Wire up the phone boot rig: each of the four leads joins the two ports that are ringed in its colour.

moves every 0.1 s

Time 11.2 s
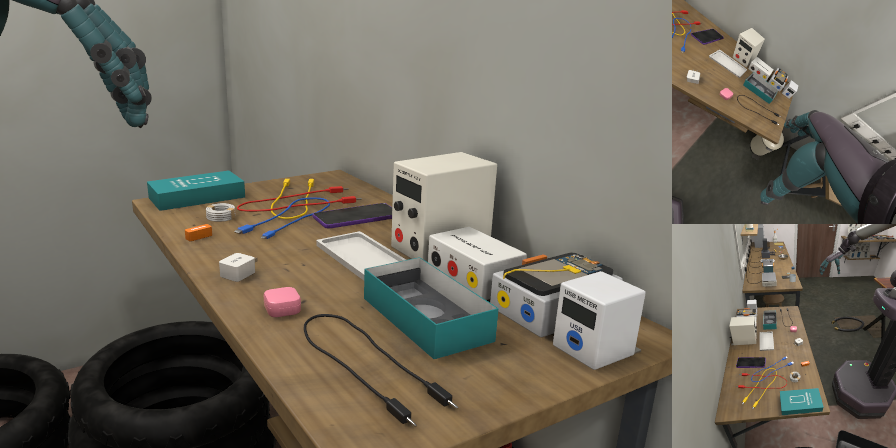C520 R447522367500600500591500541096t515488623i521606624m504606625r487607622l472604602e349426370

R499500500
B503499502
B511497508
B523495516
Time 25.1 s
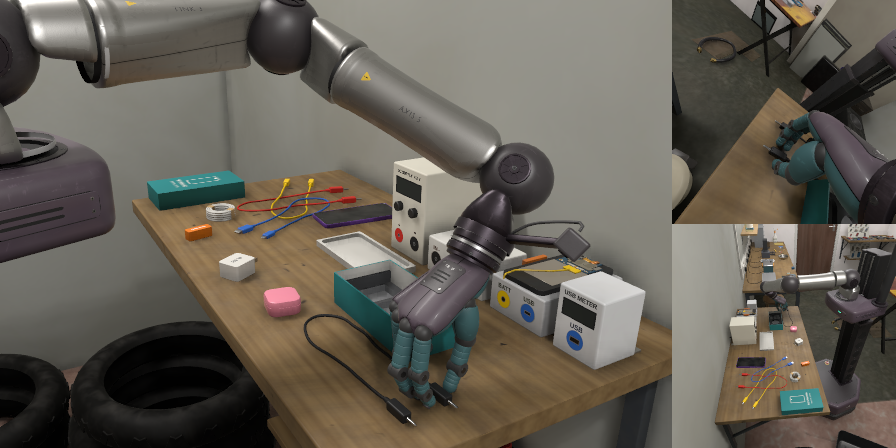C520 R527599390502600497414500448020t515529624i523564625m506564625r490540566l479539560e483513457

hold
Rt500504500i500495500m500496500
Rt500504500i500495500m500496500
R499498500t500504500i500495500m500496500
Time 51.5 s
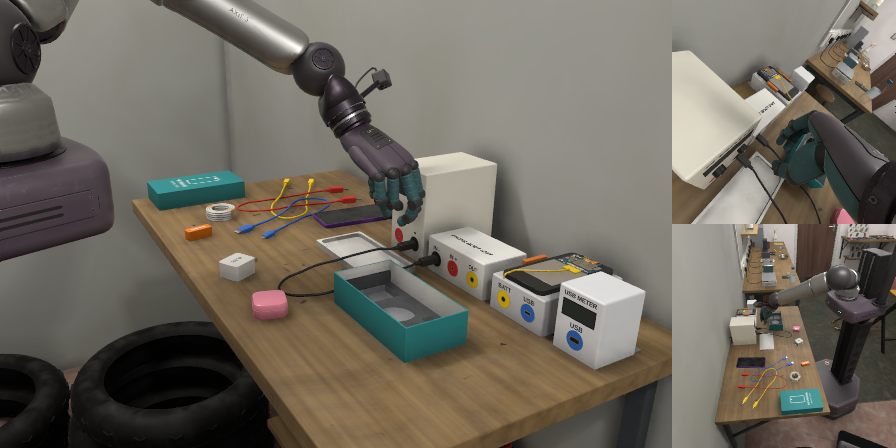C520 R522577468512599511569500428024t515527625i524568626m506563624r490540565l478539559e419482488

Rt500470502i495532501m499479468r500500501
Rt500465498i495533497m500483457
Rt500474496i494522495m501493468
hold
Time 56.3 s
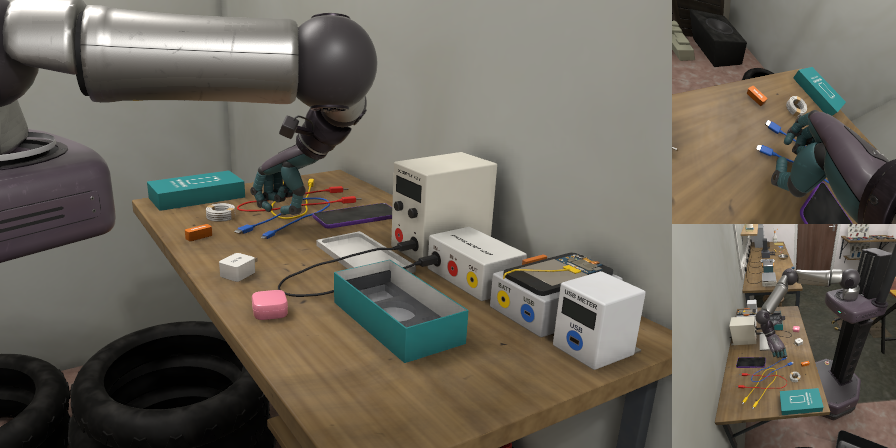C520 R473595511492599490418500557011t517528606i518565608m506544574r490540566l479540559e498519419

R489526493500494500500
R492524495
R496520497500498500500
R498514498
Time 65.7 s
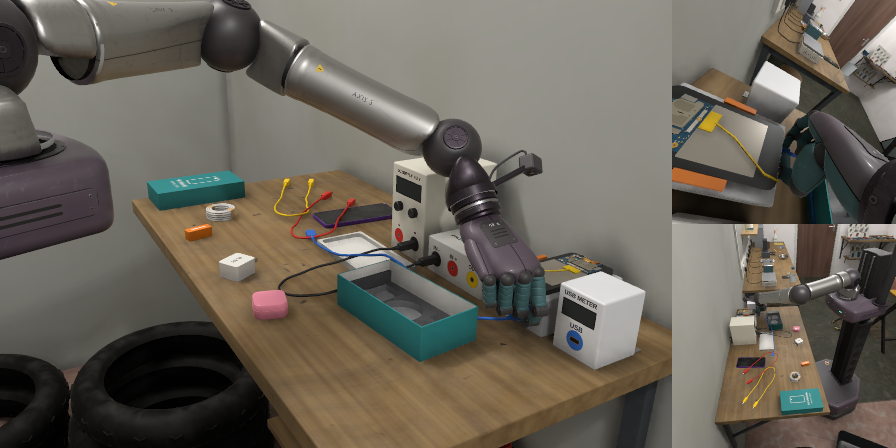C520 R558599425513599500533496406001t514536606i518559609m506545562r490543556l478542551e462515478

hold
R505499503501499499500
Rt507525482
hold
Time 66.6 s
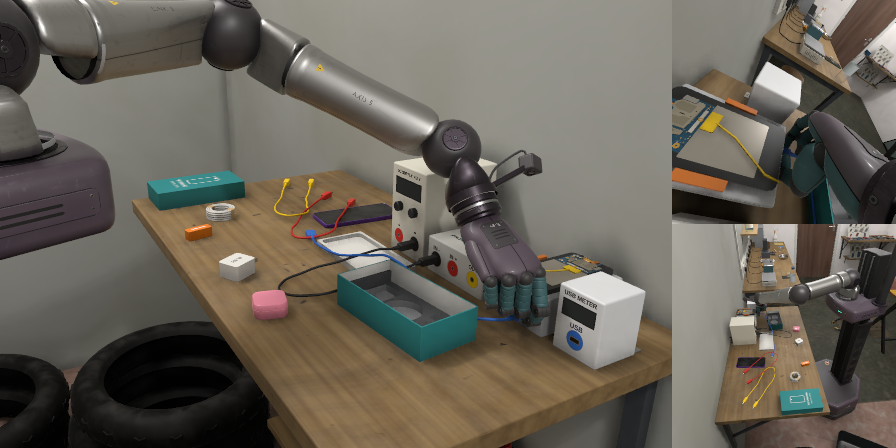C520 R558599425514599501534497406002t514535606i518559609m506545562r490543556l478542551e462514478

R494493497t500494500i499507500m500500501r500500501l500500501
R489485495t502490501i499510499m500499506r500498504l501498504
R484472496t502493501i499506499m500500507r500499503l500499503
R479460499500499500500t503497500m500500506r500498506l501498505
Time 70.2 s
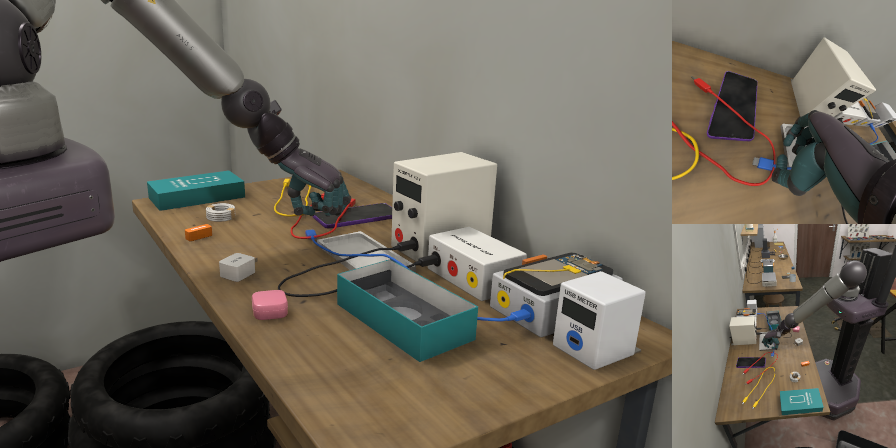C520 R493593506500599511600501493006t518532606i518562608m506543574r490541566l479539559e406478486

R511505509498522500500t500505497i501492496m500500498r500500498l500500498
R511507509498521500500t500501499i500498499m500501500r500499500l500500501
R510509508498521500500t500500501i500502501m500500501l500500501
R509511506498521500500
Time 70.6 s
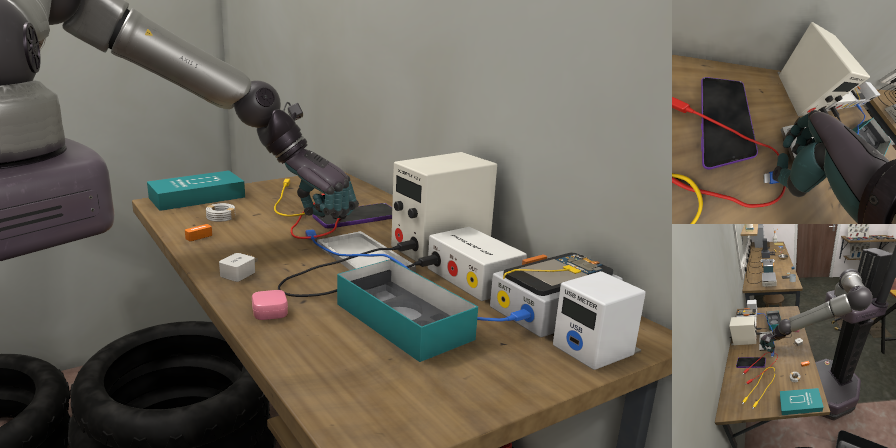C520 R497596510502600508595501468004t518533606i518560607m506543574r490540566l479539560e395499491

R507515505499517500500m500500501
R506518503499512500500
R504518501
R502514500500503500500
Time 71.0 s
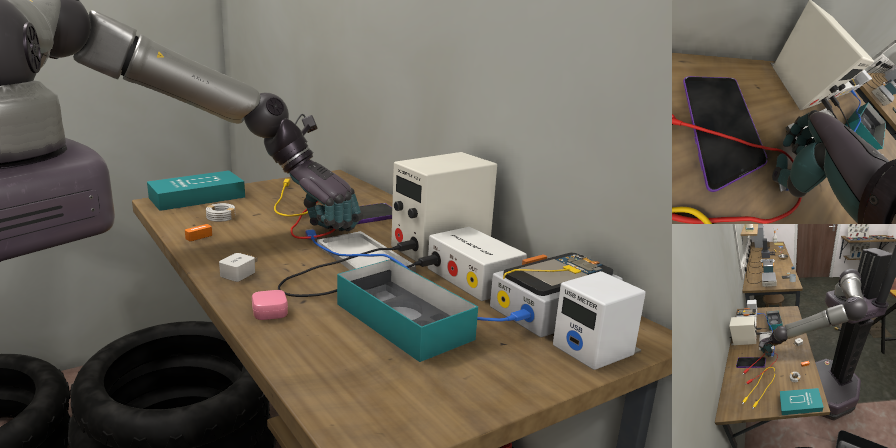C520 R499602511503600507589500455005t518532606i518562608m506543574r490540566l479539560e396511492

R500508499
hold
hold
hold
Rt500505500i500495500
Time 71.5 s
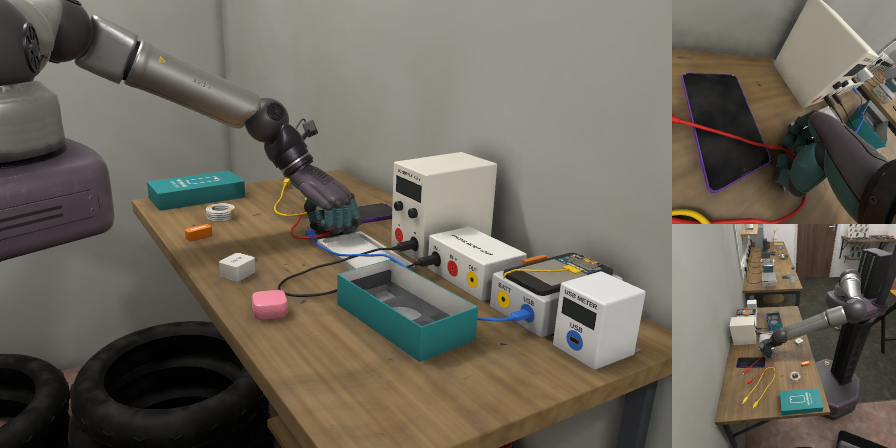C520 R499604512503600507589500455005t518532606i518562608m506543574r490540566l479539560e396513492

hold
Ri501495500
Ri501495500
Ri501495500
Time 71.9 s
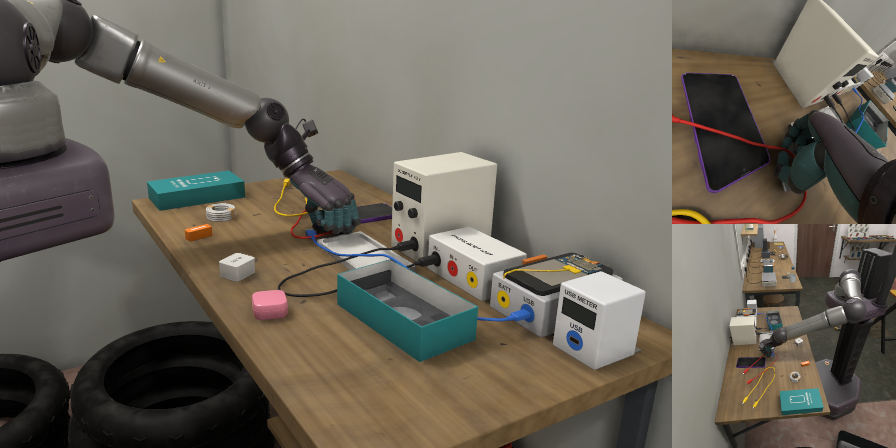C520 R499604512503600507589500455000t518537607i519555608m506543574r490540566l479539560e396513492

Rt500501500i500495500
Rt499502500i500495499
R500500499t500504500i501495499
Rt500505499i501495498
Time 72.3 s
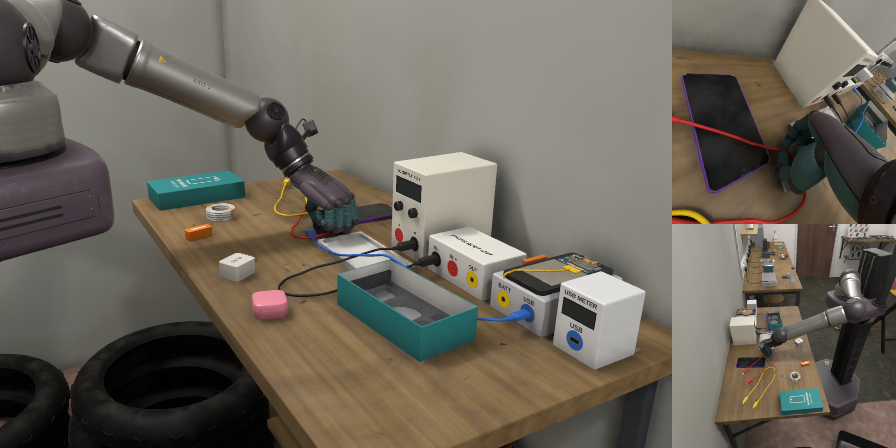C520 R499604511503600507589500455000t518537607i519552609m506543574r490540566l479539560e396513492

Rt499501499i500498499
Rt500505497i501495497m500500499r500501499l500500499
Rt500508496i501492495m500500497r500500497l501500497
R500499499t501510495i502491494
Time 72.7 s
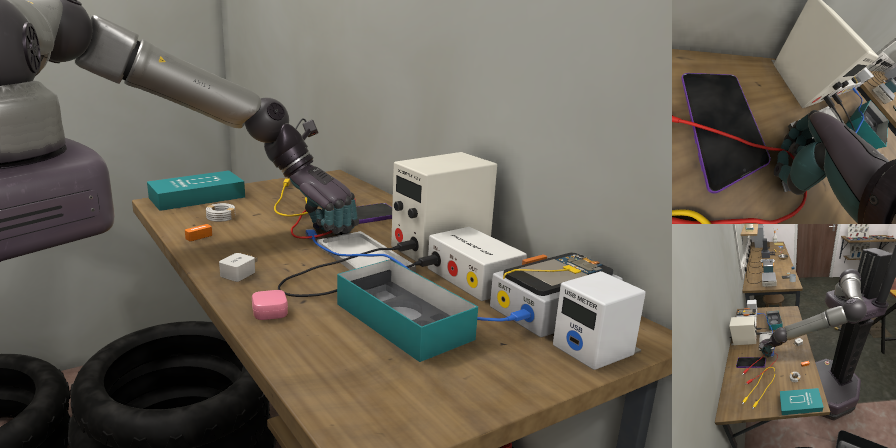C520 R499604512503600507589500455000t518538607i519552608m507544573r490540564l479539558e396513492

R500492499t500509495m500500497r500500497
R498482500m500500497r500500497l501500497e495492499
R494472504500504500500m500500497e490491498
R488468509500508500500m500500497r500500497
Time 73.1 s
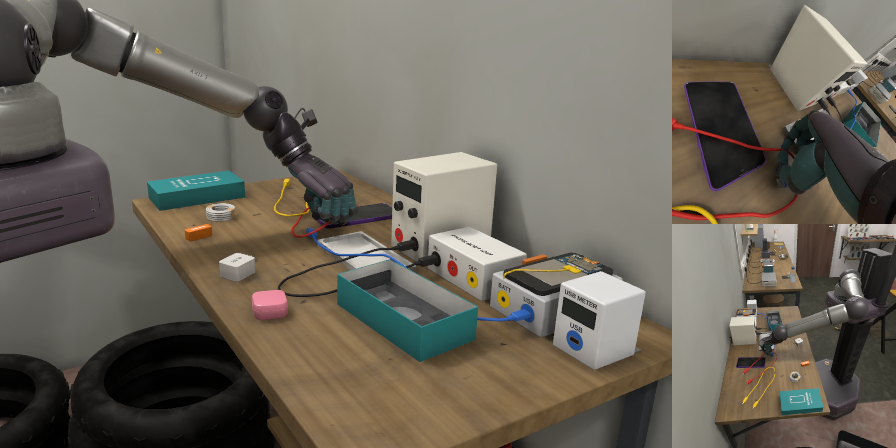C520 R498598512503600507588500452000t519538607i519552608m507544569r490540561l479539555e395510492

R479475517500514500500m500500497r500501497l500500498
R474488523500518500500m500500497l500500498
R474505522500520500500m500500497r500501498l500501498
R479517518500519500500m500500497r500501498l500501498
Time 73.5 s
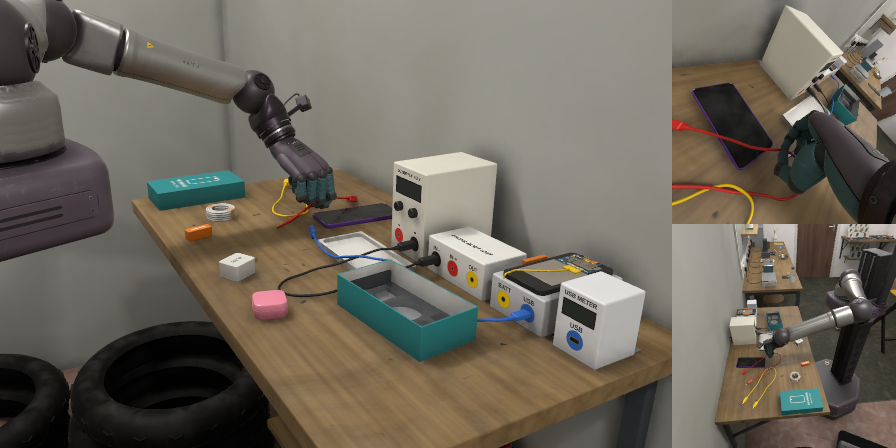C520 R489595520505600506576500435000t519538607i519552608m507544565r490541558l479540553e391512491

R487522510500515500500
R494520504500509500500m500501498r499501499l500501499
R498513500r499501499
Rl500501499
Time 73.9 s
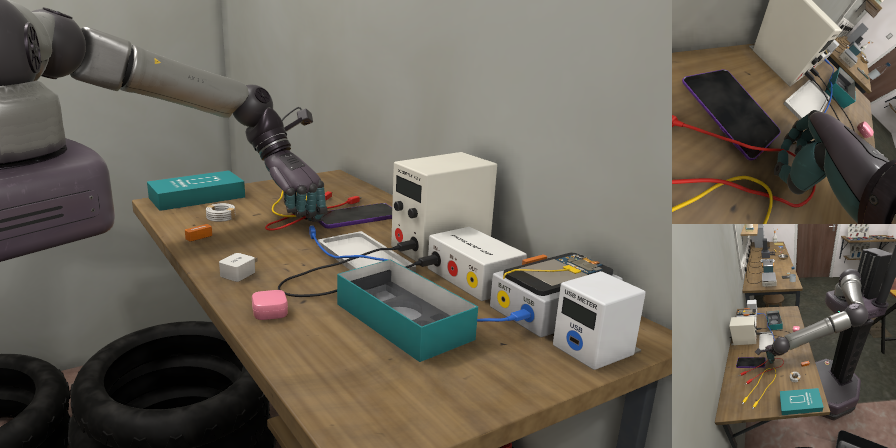C520 R487601522506600505569500427000t519538607i519552608m507545563r490542556l478541551e393518492

R500501499r500502499
hold
hold
Rt500507496i502493496r500500501l500500501
Rt499499498i500502498m500498503r500499502l501498502
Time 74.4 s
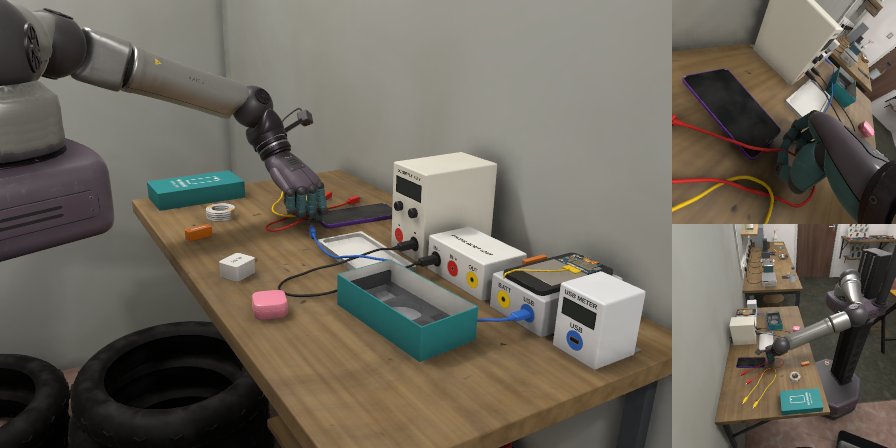C520 R487601522506600505569500427000t519538607i521552608m507545563r490543556l478541551e393519492

Rt499491500i498512499m500498508r500499505l501498505
Rt499488500i497515500m500500507r500498505l501498507
Rt499488501i497514500m499500506r500499504l500499506
Rt499494500i498506500m499501505
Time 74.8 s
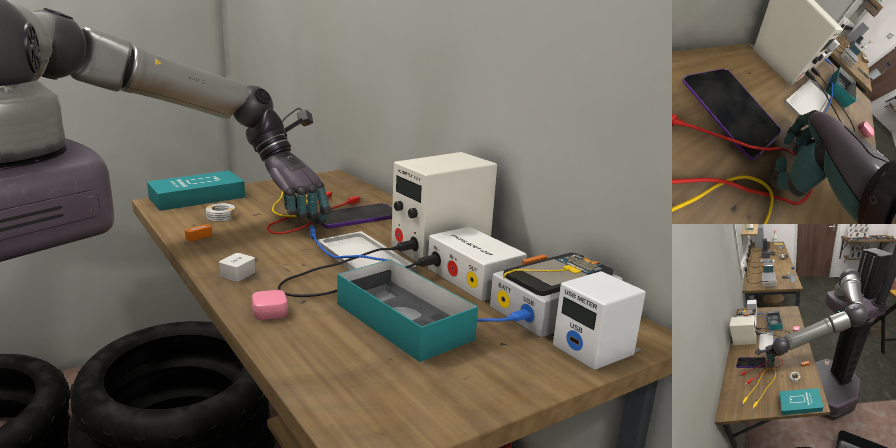C520 R487601522506600505569500427014t517526606i518567607m506543571r490541562l479539558e393519492

R500500499t500499500i499502500r500500502
Rr500500502l500500501
R500495497i500499500r500500502
R501487494500498500500r500500502
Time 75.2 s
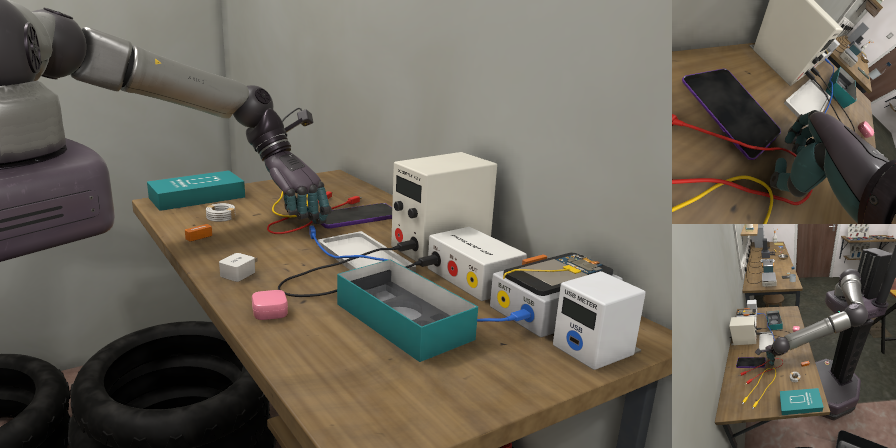C520 R487601522506600505569500427015t518526606i517568608m506544574r490541564l478539559e393518492

R502481489501490500500e487486498
R503481484501477500500r500499501l501500500
R502485479502467499500r500499501
R502489476502462499500
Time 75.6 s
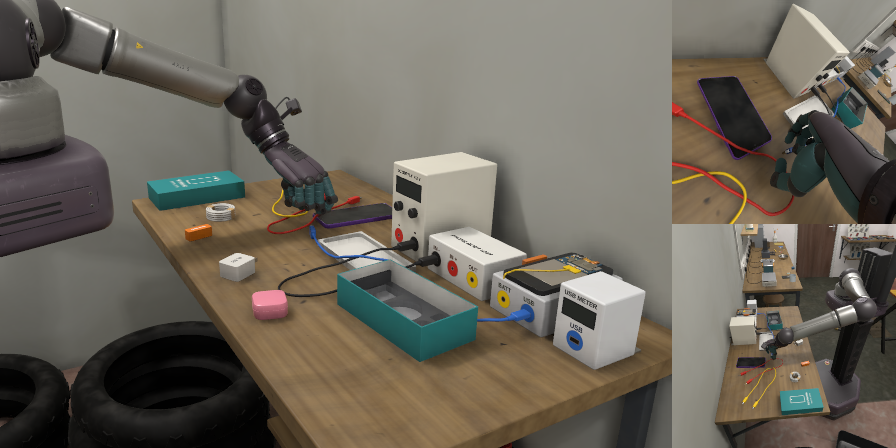C520 R488595517504600508586501449014t518527606i517568608m506544574r490540566l479539559e387511490

R502492475502460499500
R502493475502460499500
R503494475502462499500
R502494477501465499500
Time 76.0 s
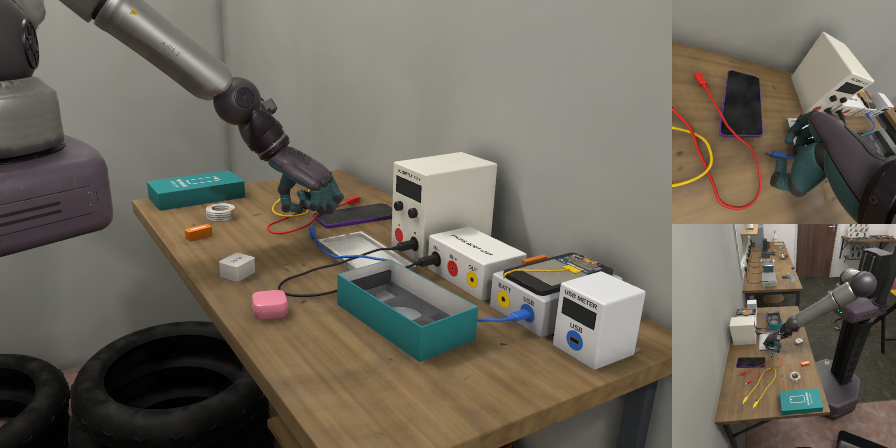C520 R489593508498599511600502494014t518527606i517568608m506544574r490540566l479539559e395486488

R502493480501468498500e603417459
R502491482502471498500e597438452
R501490484503475499500e581457452
R500491489503483500500e554474465
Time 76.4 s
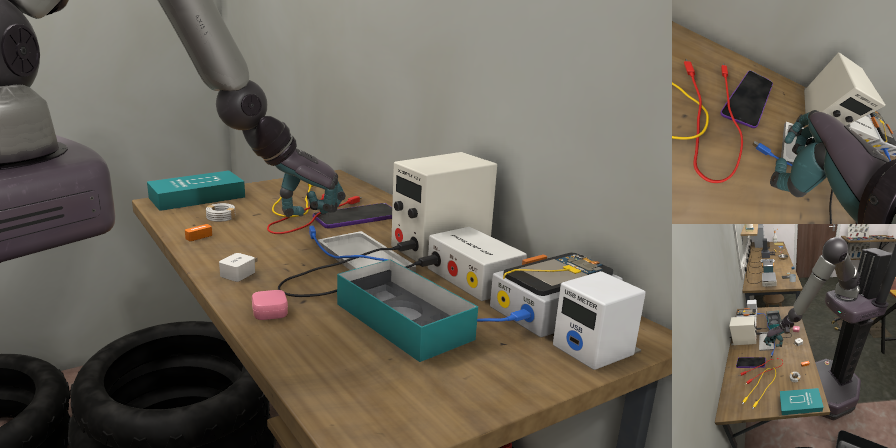C520 R490591502496599512596500527014t518527606i517568608m506544574r490540566l479539559e429461474

R499495494e528488480
hold
hold
hold
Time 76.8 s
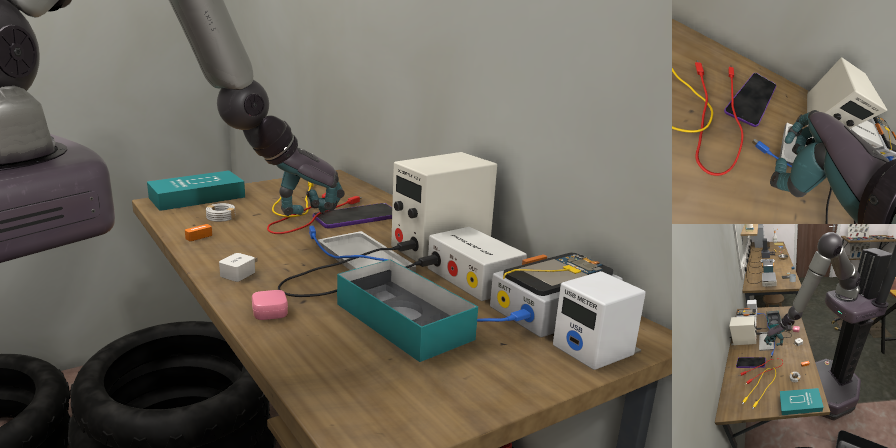C520 R489590501496599513595500531014t518527606i517568608m506544574r490540566l479539559e436458469

R500504502500502500500
R500509506500505500500
R499515510499509500500
R498519512499512500500
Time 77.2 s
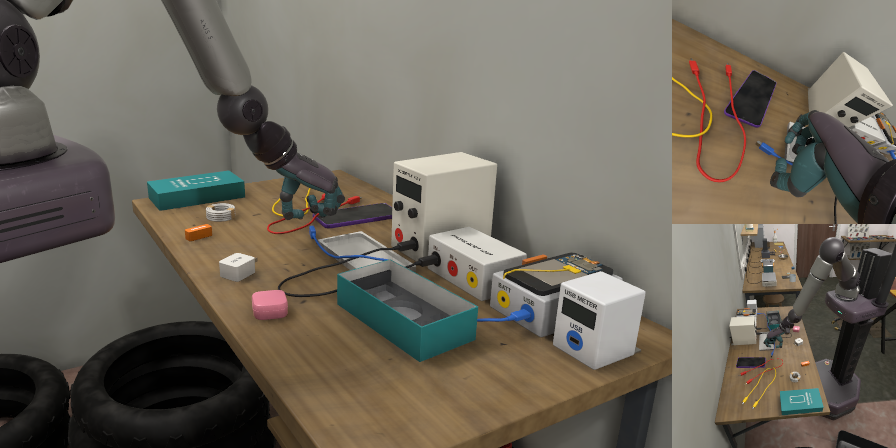C520 R489594504496599512597501524014t518527606i517568608m506544574r490540566l479539559e432462473

R498520511500510500500
R498520507500507499500
R500516503500504499500
R499513500
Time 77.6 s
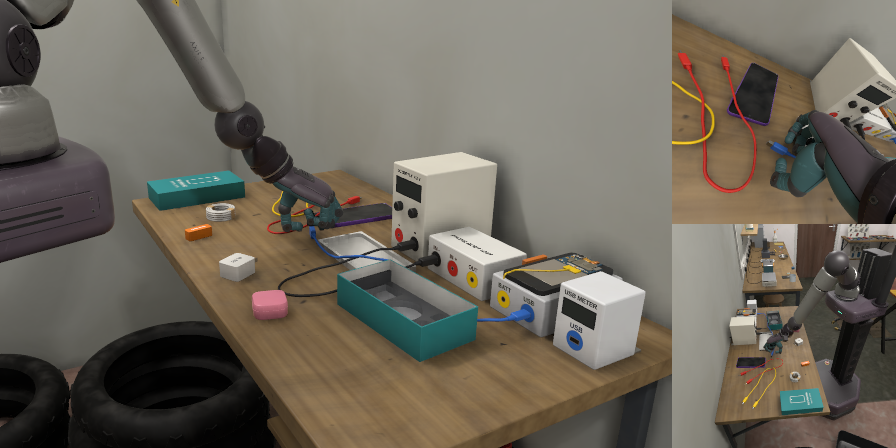C520 R489601507498599512599500516014t518527606i517568608m506544574r490540566l479539559e424471481

R497507499
R495503498
R493500498
R492500497
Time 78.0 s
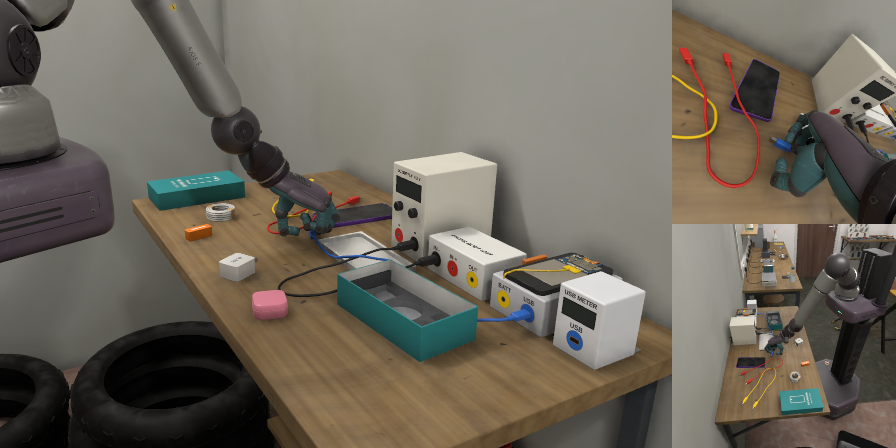C520 R487602506498599512599500516014t518527606i517568608m506544574r490540566l479539559e423473483

R494499498
hold
hold
hold
